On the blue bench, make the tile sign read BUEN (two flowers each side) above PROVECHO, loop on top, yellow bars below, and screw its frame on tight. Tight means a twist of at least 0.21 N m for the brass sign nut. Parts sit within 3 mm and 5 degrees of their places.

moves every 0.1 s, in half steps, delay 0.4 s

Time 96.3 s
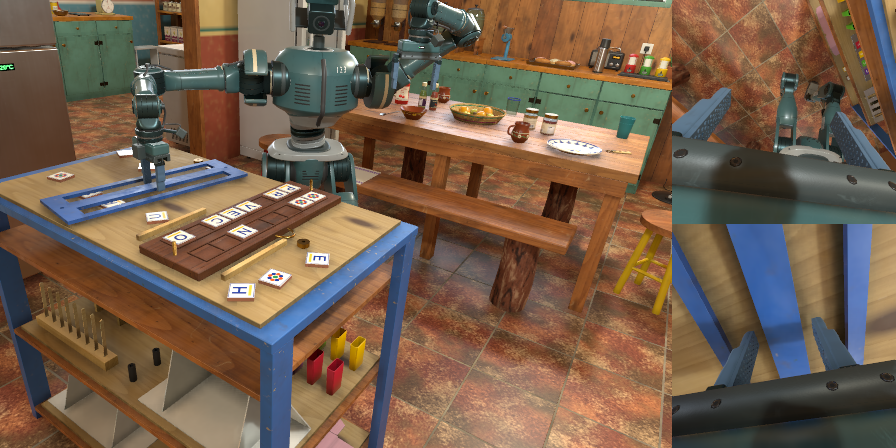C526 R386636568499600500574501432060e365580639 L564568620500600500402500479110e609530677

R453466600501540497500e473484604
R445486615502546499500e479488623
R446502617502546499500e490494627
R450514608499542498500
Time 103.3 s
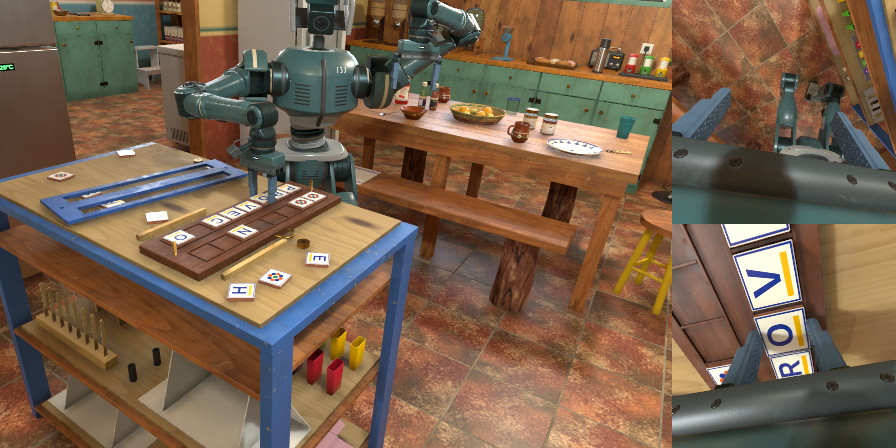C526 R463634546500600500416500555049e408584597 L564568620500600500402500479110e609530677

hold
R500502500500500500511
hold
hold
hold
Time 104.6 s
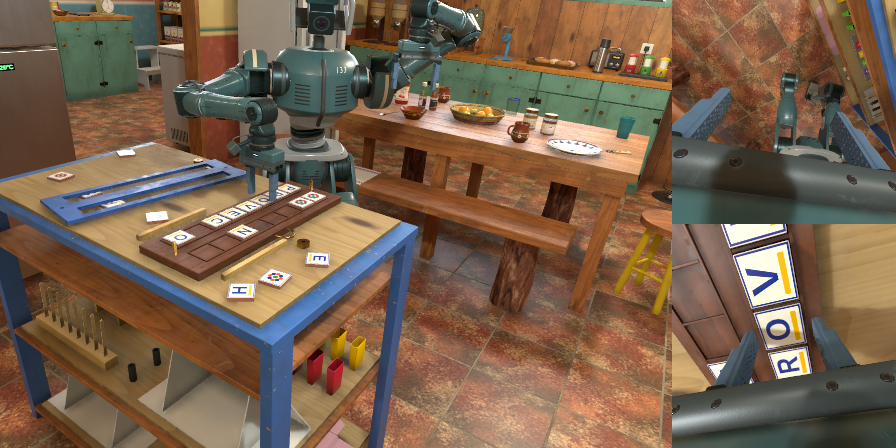C526 R462628548500600500417500556060e407582597 L564568620500600500402500479110e609530677

R400500573502510499500
R398502574503510501500
R398502574501510502500
R399502575500510500500
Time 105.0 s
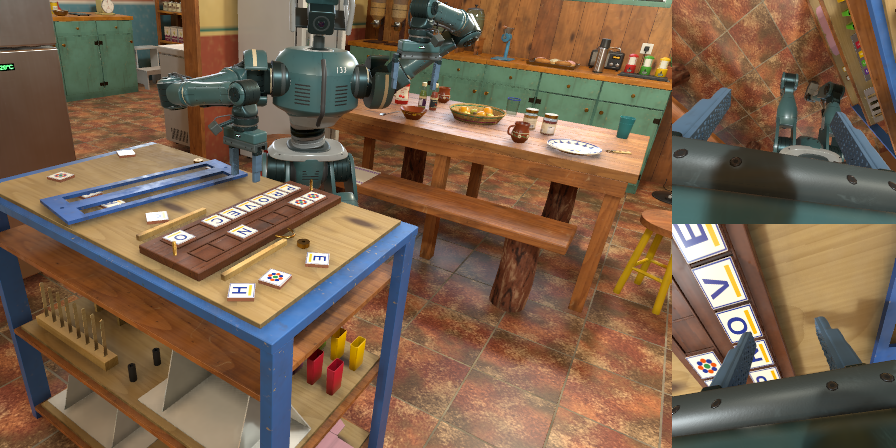C526 R443622562500600500421500561066e389580607 L564568620500600500402500479110e609530677

R399502575502510499500
R398502574503510501500
R398500574503510501500
R398500574500510500500
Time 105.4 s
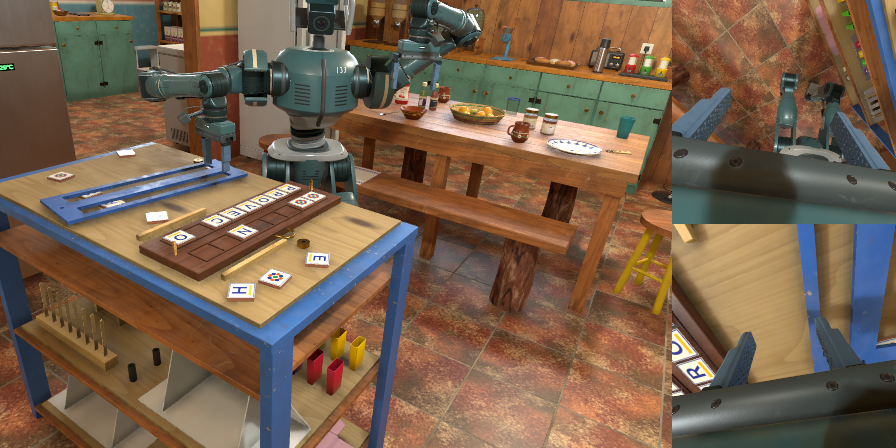C526 R420623578500600499426501567066e371580628 L564568620500600500402500479110e609531677

R398502574500510500500e477490627
R398502574502510499500e490496622
R398500574502510499500
R398500574501510502500
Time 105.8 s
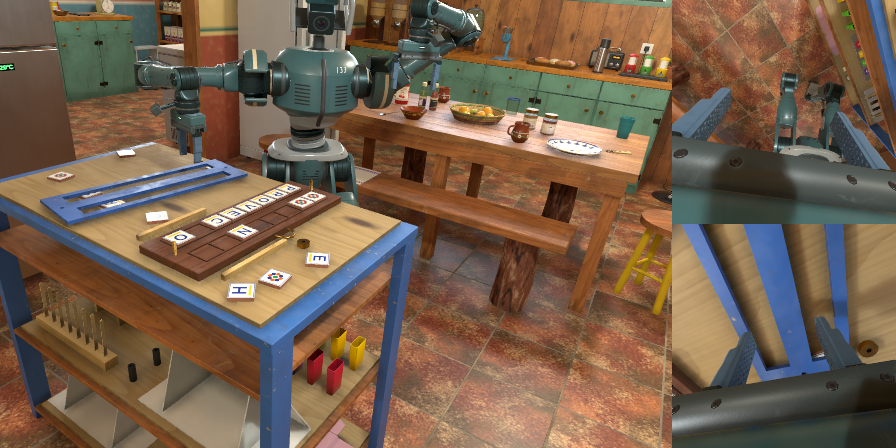C526 R398623595500600499431500572066e360576655 L564568620500600500402500479110e609530677

R399500575501512502500
R398500574501512502500e522502592
R398500574501510502500
R400502573500510500500
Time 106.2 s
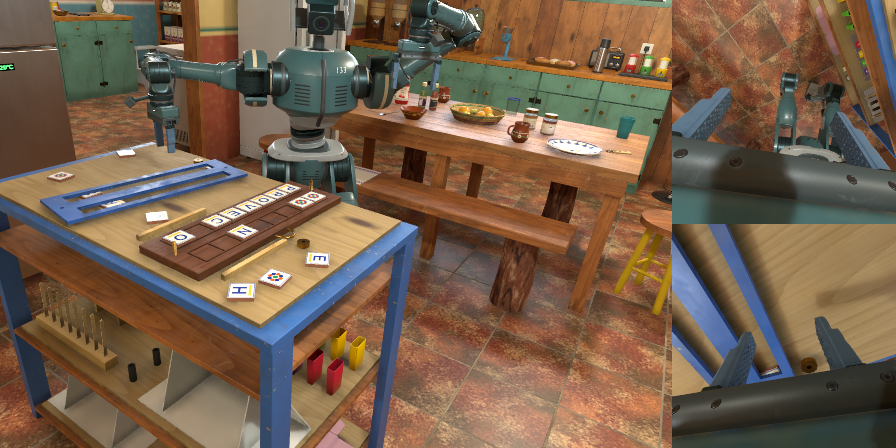C526 R376623612500600500437500578066e360574682 L564568620500600500402500479110e608531677

R404506568500510500500
R414512561501508502500e518504538
R432526548501506502500e513512527
R457540530501504502500
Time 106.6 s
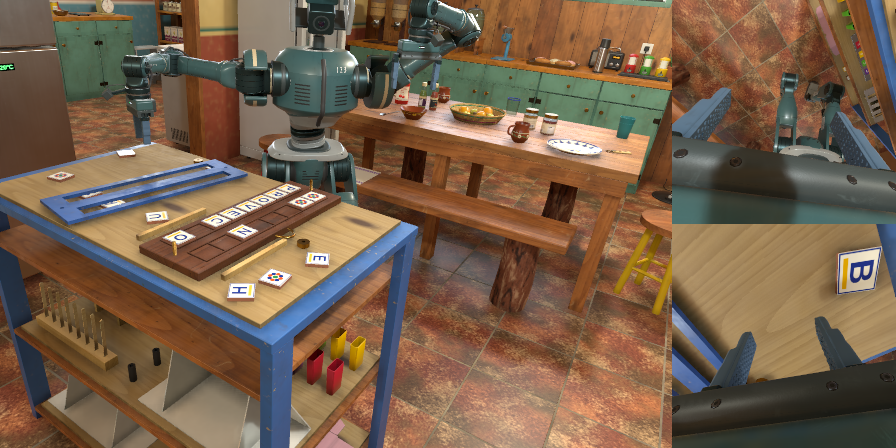C526 R353623628500600499444501583066e366574700 L564568620500600500402500479110e609530677

R478542515
R492530506500502500500
R500514500500502500500
hold
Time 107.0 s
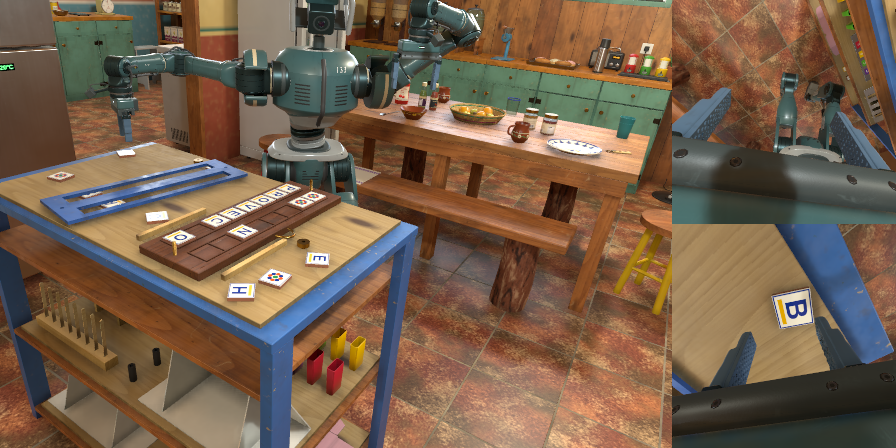C526 R341630638500600500447500585066e369576707 L564568620500600500402500479110e609530677

hold
R500500500
hold
R500506500
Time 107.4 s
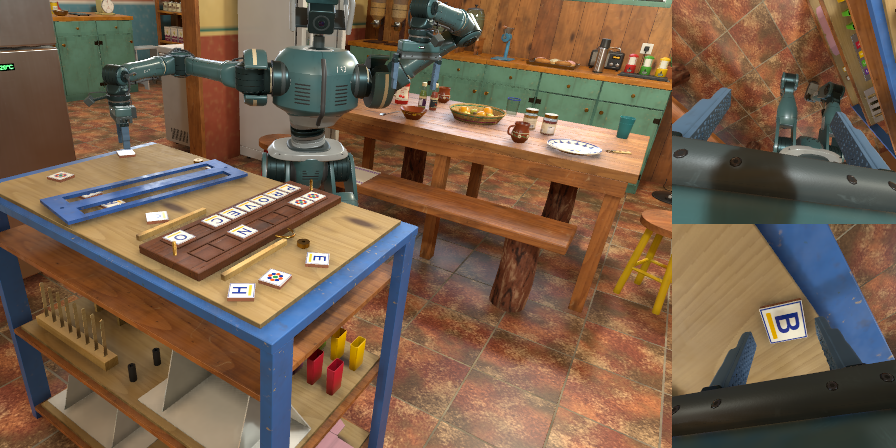C526 R340632638500600500447500585066e369576707 L564568620500600500402500479110e609530677

R500514500
R501522502
R501526502
R500524500503500501500
R500518500
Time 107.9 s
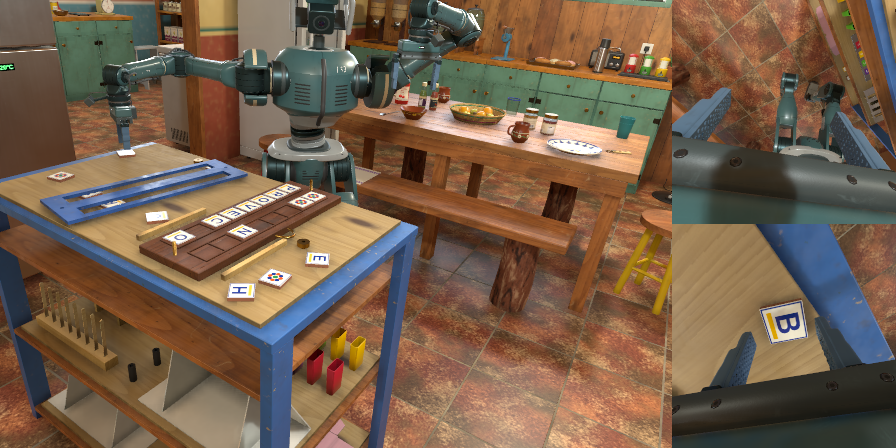C526 R340633638500600500447500585066e369576707 L564568620500600500402500479110e609530677

R500508500500500500474
R500502500
hold
hold
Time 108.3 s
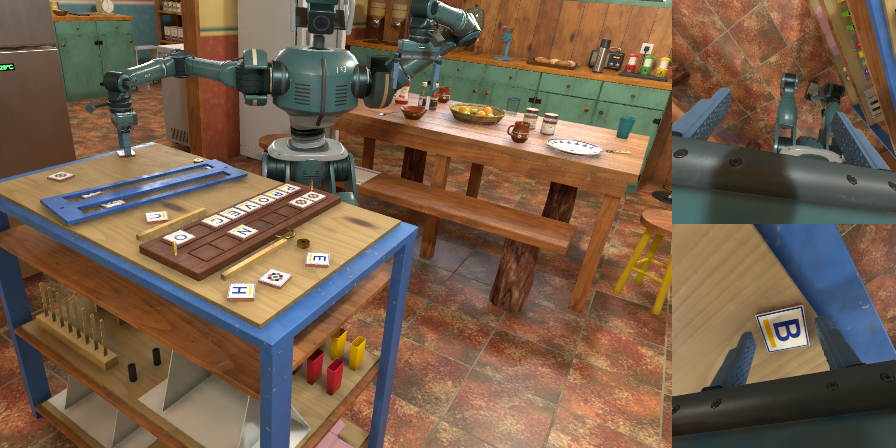C526 R341639638500600501447499585066e369577706 L564568620500600500402500479110e609530677

hold
hold
R500494500e501506502
R501486502
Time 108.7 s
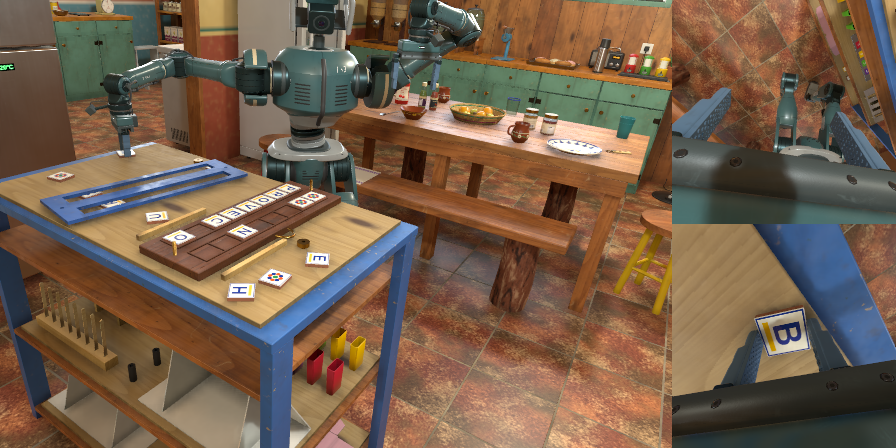C526 R341639638500600501447499585049e369577707 L564568620500600500402500479110e609530677

R507468497500504500500
R517444490500508500500
R536434474500518500500
R561440455500534500500e487490473
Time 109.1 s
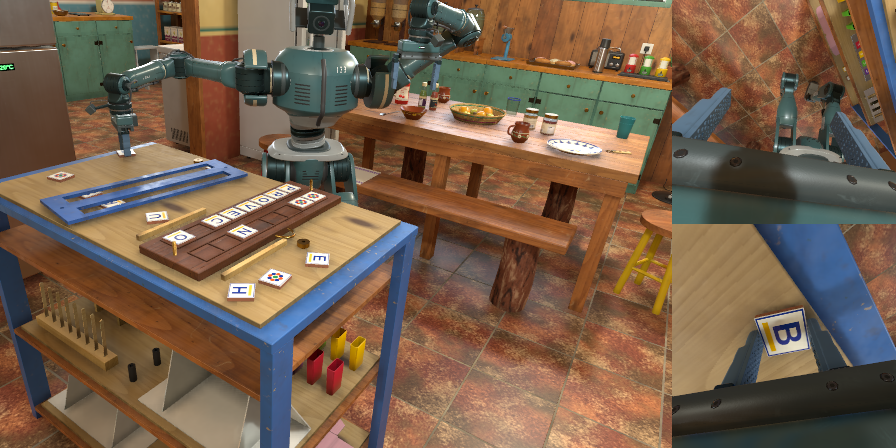C526 R341637638500600501448499585049e369577707 L564568620500600500402500479110e609530677

R582458440502546499500e480498459
R597480429499554498500e476500445
R606496425499558498500
R608500424499558498500
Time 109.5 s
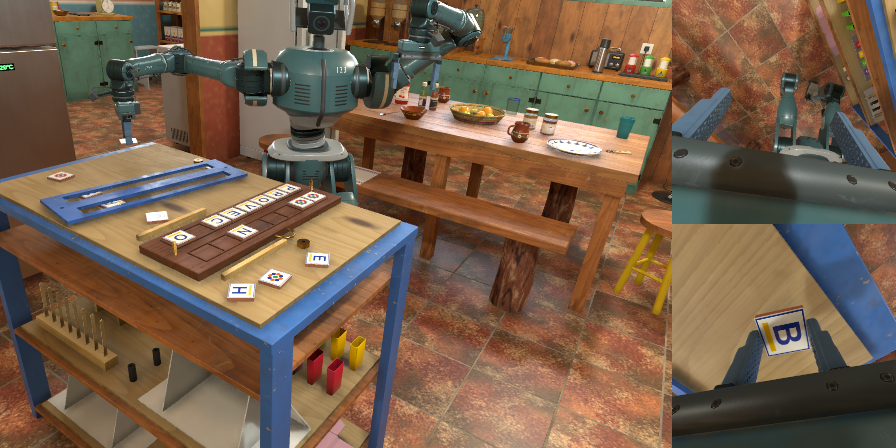C526 R351624631499600501465499594049e368574704 L564568620500600500402500479110e608530677

R608500424499560498500
R607500422499560498500
R605500423499560498500
R605500423500560500500
